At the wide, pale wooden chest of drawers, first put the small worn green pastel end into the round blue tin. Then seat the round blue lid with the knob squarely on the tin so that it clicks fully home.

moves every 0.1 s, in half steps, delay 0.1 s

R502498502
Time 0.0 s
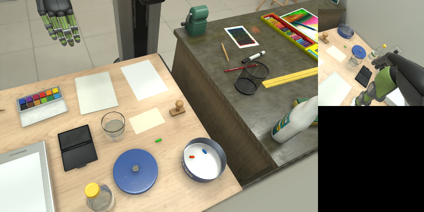C556 R440597376500600500540500408083t516498613i525600610m507602614r489602610l471598591e492548437

Ri499500500m500499500
Ri497500500m499483499r499492502l500498501
Ri494500500m499459487r498467499l501481506
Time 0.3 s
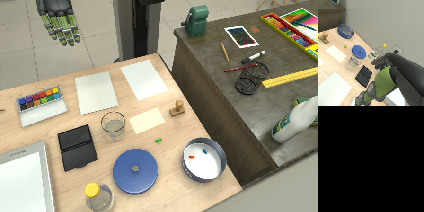C556 R440597376500600500540500408083t516498613i525600610m507601614r489602610l471597591e492548437

Ri494500499m499451466r499446480l502457498
Ri495500499m500466462r500453457l503449477
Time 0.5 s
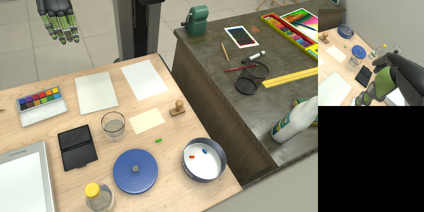C556 R440597376500600500540500408073t516498613i521600610m506575610r487582612l471588595e492548437

Rm500486472r501476455l503464464
Rm501497487
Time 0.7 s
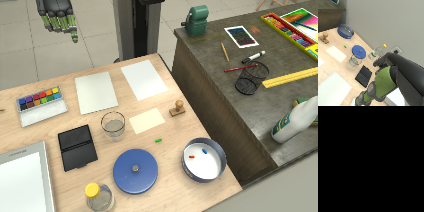C556 R440597376500600500540500408061t516498613i518600609m506552581r487546583l473549583e492548437

Rm501498494r500501489l500500485
Rm501499495l501500495
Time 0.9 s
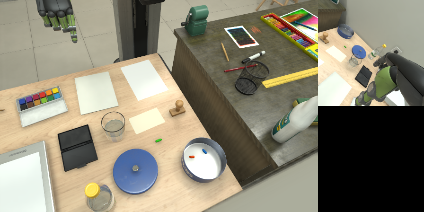C556 R440597376500600500540500408061t516498613i517600609m506550575r488546566l474543562e492548437

R502500498t500502500i499497501r500500498l500500497
R504508470491494507500t500507500i500489497r500500499l500500498
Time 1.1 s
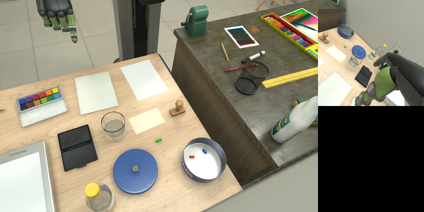C556 R440597376500600500540500408061t516498613i517600609m507550572r488546564l474544560e492548437

R506522436480486514500t500511497i502482489
R511530409474482519500t500511492i502485488
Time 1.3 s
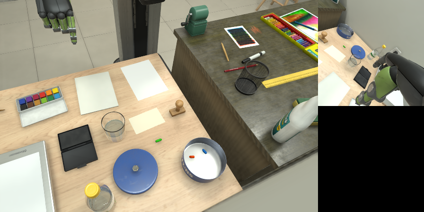C556 R441598373498600497542498409053t516502614i517592609m507550571r488546564l474544559e492548437

R518534401472482519500t502512487i502490491
R517522427478488514500t502511486i501491497
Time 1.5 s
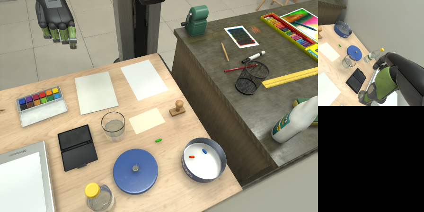C556 R441601364492599488548493412039t516510609i519581599m507550571r488546564l474544558e491550434

R510510465487494507500t502511490i501491499
R503500492t501510495i501495500
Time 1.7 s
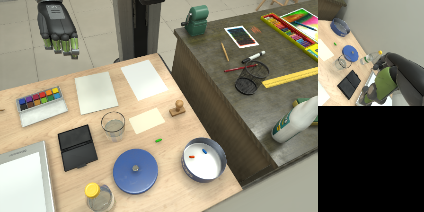C556 R443604357489598482551490415030t518517601i520577598m507550571r488546564l474544558e491552432

Rt500510498i501495499
Rt500506500i500498500
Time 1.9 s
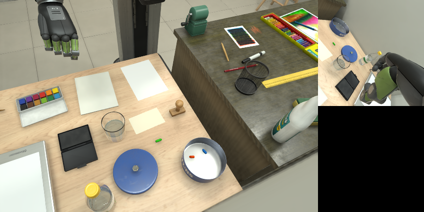C556 R443604356489597480552489415022t519523598i520573598m507550571r488546564l474544558e491552432

Rt501505498i501492498m500500498r500500499l500500499
Rt500499500i500498500m499500500r501500500l500500499
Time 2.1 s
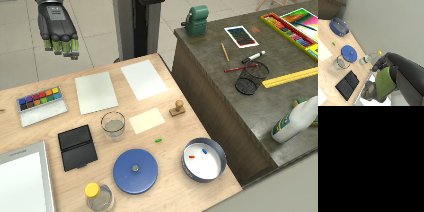C556 R443604356489597480552489415017t518527598i520571597m507550571r488546564l474544558e491552432

R502496502t500501500l501500500
Rt500502501m500500501r500500501l500500501
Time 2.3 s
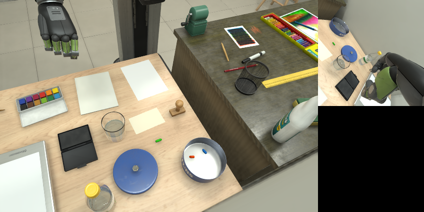C556 R443604356489597480551489415015t519528597i521568597m506550570r488546563l474544558e491552432

R502496502t500503500i500499500
Rt501508496i501493497m500500498r500500499l500500499
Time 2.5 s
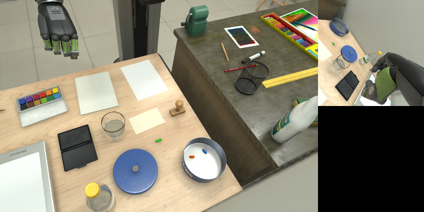C556 R443604356489597480551489415014t519529598i521569597m506550571r488546564l474544558e491552432

Rt500501500i500501500m500501500r500501500l500500499
R502498502r500501500
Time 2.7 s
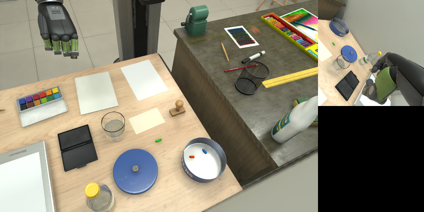C556 R443603356489597480551489415009t519532596i521566596m506550570r488546563l474544558e491552432

Rt499498502m500500501r500500501
R503502492496498502500l500500501
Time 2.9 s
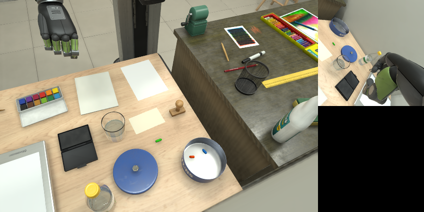C556 R443603356489597480551489415012t519532597i521569597m506550570r488547564l474544557e491552432

R507508475491496505500
R514518449485494508500e491504489
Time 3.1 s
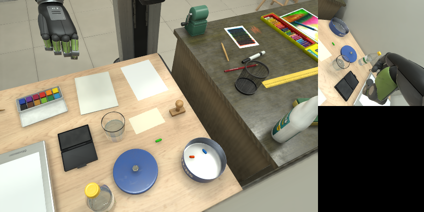C556 R443604355488597479552488415012t519531598i521570597m506550571r488546564l474544558e491552432

R521528426478492512500e486504486
R529534407470492513500r500500499e480504483
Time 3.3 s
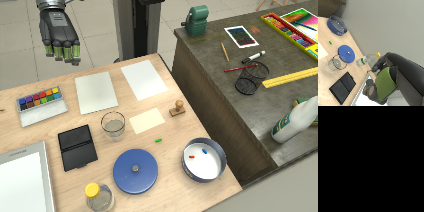C556 R444606350486596474554485417012t518531598i521570597m506550571r488546564l474544558e491553431

R541540394466496514500e478508479
R551544389464502514500e476508479
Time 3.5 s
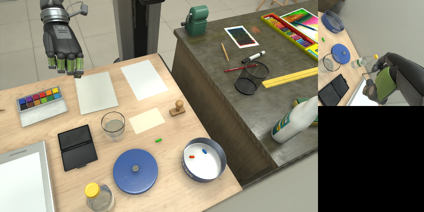C556 R447609340483592464557480421013t518531598i521570597m506550570r488546564l474544558e489553429

R559546390467508510500e473510477
R566548399471516507500e471512476
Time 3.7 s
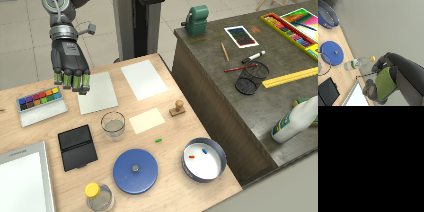C556 R452614329479587455558474423013t518531598i521570597m506550570r488546563l474544558e487554427

R572550416480524502500e469514476
R580554437492528497500e470514478
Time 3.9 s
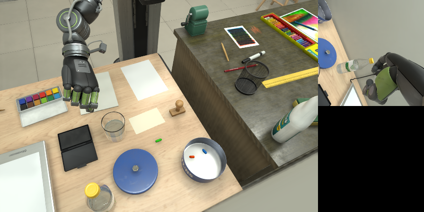C556 R458618319475582449554468422013t518531598i521570597m506550570r488546563l474544558e484555425

R587554462507530491500e470514478
R594554485522526484500e472514481
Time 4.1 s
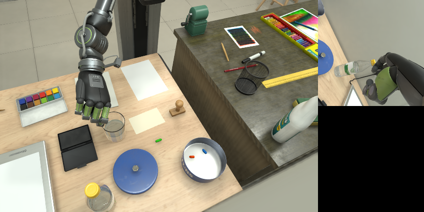C556 R465624313471582450546466418013t518531598i521570597m506550570r488546563l474544558e480556423

R604550508535520480500e472514483
R612540525541512477500e472512485
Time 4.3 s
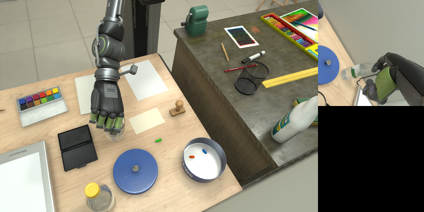C556 R474629312472587460536471411013t518531598i521570597m506550570r488546563l474544558e478558421

R618524540545500473500e473508487
R611508546542492471500e475508489
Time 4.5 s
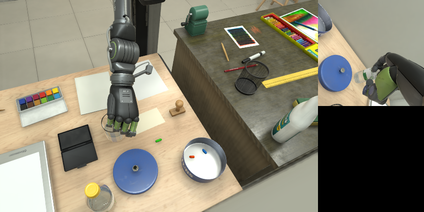C556 R485634315478594474531482407013t518531598i521570597m506550570r488546563l474544558e475559419

R601494546538488470500e477506491
R586486540531486474500e479506493
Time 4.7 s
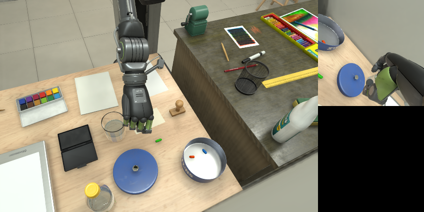C556 R496634320487598487533491406013t518531598i521570597m506550570r488546563l474544558e474560418

R565480532522488481500
R538486521514492488500
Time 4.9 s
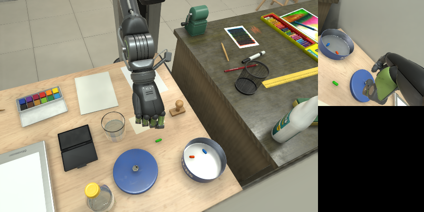C556 R504633324496600496536498407013t518531598i521570597m506550570r488546563l474544558e472560418

R517492512
hold
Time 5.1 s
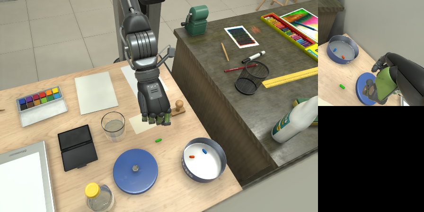C556 R507632326499600500539500408013t518531598i521570597m506550570r488546563l474544558e471560417

hold
hold
hold
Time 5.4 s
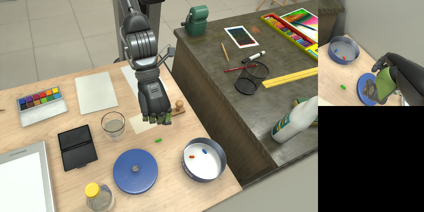C556 R507632326500600500539500408013t518531598i521570597m506550570r488546563l474544558e471560417

R500496502500498500500
hold
hold
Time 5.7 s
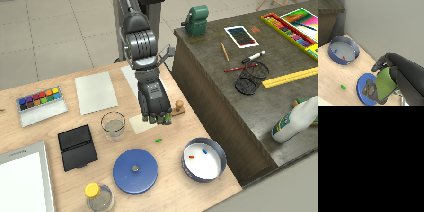C556 R507632326500600500539500408013t518531598i521570597m506550570r488546563l474544558e470560417

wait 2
R502504502e502506500
R500516502e502520500
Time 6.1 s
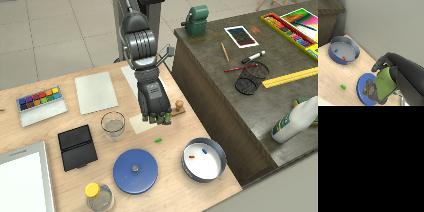C556 R507632326500600500539500408013t518531598i521570597m506550570r488546563l474544558e470560417

R500532502e500536500
R500546502e500546500
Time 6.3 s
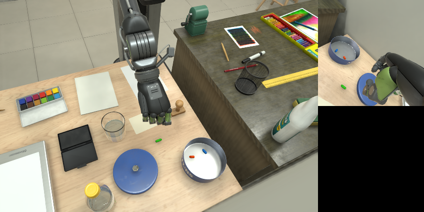C556 R507633326500600500539500408013t518531598i521570597m506550570r488546563l474544558e470562417

R502556502e500552498
R502558502e500552498
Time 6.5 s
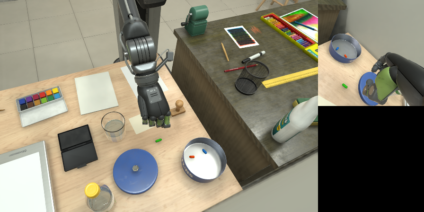C556 R507637326500600500539500408013t518531598i521570597m506550570r488546563l474544558e470566417

R502548502e500548500
R500540502e500544500
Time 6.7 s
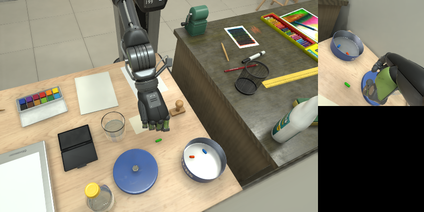C556 R507643326500600500539500408013t518531598i521570597m506550570r488546563l474544558e470571417

R500542502e500544500
R502540502e500544500
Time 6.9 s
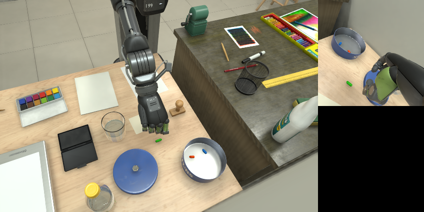C556 R507648326500600500539500408013t518531598i521570597m506550570r488546563l474544558e470575417

R502542502e500544500
R502540502e500544502
